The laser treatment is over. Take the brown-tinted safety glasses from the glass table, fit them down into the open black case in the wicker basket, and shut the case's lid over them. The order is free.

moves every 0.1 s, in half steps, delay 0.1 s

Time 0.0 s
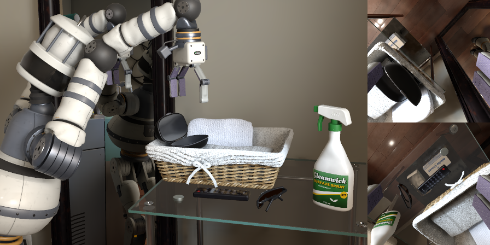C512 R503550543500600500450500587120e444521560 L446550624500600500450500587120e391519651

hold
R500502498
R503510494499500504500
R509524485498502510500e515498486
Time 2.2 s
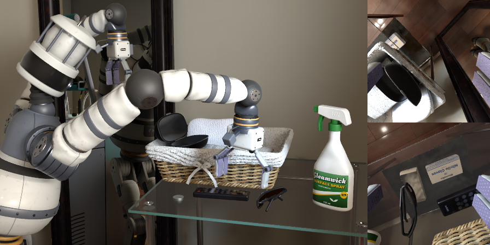C512 R536603535496600504424494565120e477538505 L446550624500600500450500587120e391519651

R548472504519506473500e498524455
R536478500514506480500e497518469
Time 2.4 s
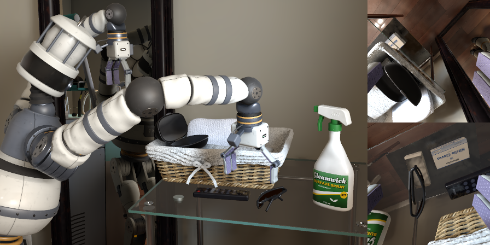C512 R541601536504599510424497565120e478541499 L446550624500600500450500587120e391519651

R522486500510504488500e497512479
R512492500505502493500e498506487
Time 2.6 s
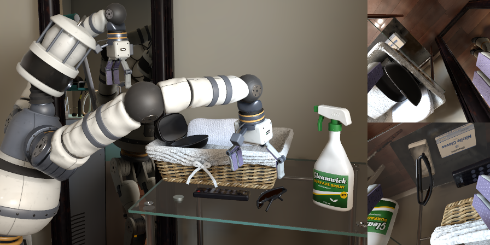C512 R546597536514597517426499567120e477543496 L446550624500600500450500587120e391519651

hold
R500500500
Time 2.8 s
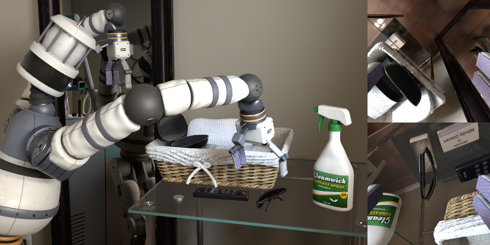C512 R548597536517597519426500567120e477544494 L446550624500600500450500587120e391519651

hold
hold
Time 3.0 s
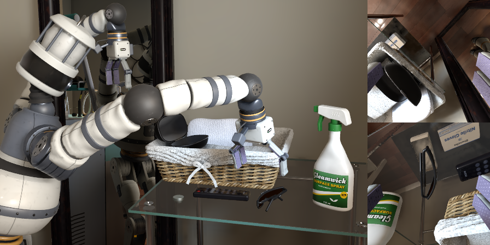C512 R548596536518597519426500567120e477544494 L446550624500600500450500587120e391519651

R510516510500500500460
R521534522500500500460
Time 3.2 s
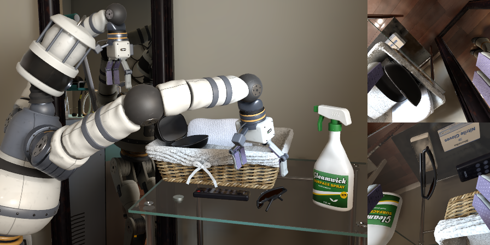C512 R548597536518597519426500567120e477544494 L446550624500600500450500587120e391519651

R527552529500500500460
R527556529
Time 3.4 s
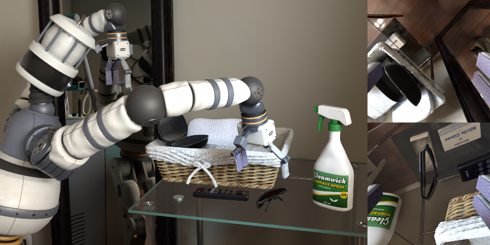C512 R550600538517597519426500567120e479545497 L446550624500600500450500587120e391519651

R523554522500500500460
R517548517500500498462
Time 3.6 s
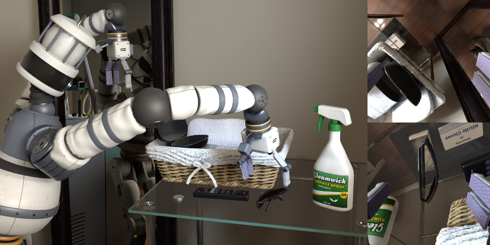C512 R552605541517597519426500567095e482547500 L446550624500600500450500587120e391519651

R512542512
R508538510
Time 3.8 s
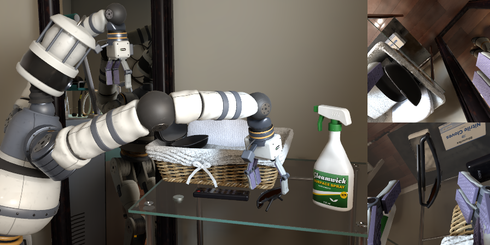C512 R554610542517597519426500567080e483550503 L446550624500600500450500587120e391519651

R505526505
R504514503
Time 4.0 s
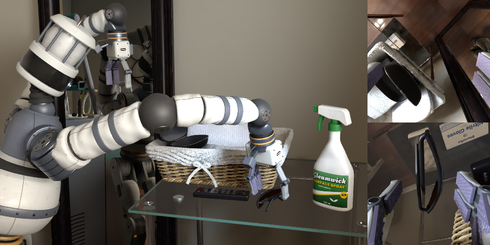C512 R555614543518597519426500567067e484551503 L446550624500600500450500587120e391519651

hold
hold
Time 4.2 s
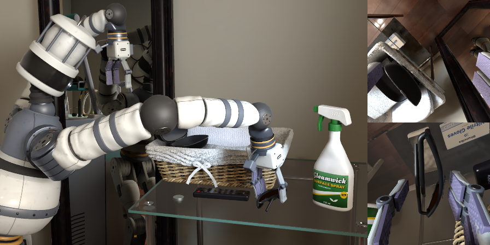C512 R555616544518597519426500567058e485552504 L446550624500600500450500587120e391519651

hold
R500500500500500500474
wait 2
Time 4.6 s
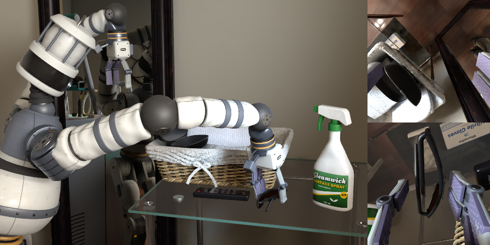C512 R555616544518597519426500567058e485552504 L446550624500600500450500587120e391519651

hold
hold
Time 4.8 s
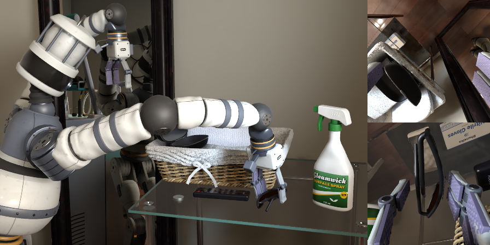C512 R555616544518597519426500567055e485552504 L446550624500600500450500587120e391519651

hold
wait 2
R497474495
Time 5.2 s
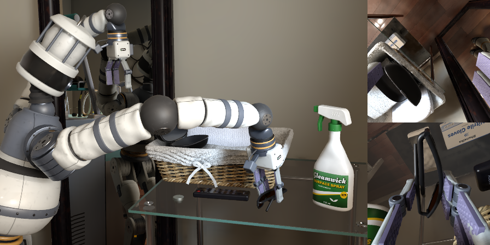C512 R555616544518597519426500567035e485552504 L446550624500600500450500587120e391519651

R496444489
R493412483
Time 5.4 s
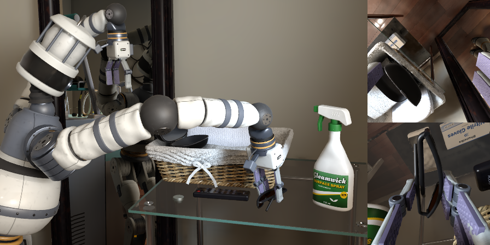C512 R555615543518597519426500567035e484551503 L446550624500600500450500587120e391519651

R492394478500498502500
R492384478500496502500e486472508
